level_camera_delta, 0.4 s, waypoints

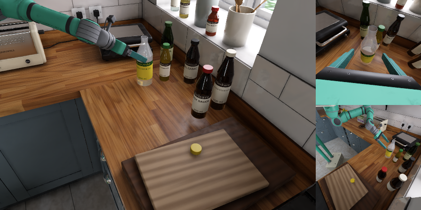R -88 499 938, 55 62 57, 72 0 -69, 110. Camera 1589, 2 65 76, 100 -3 0

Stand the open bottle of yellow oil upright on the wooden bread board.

R564561567500500500500
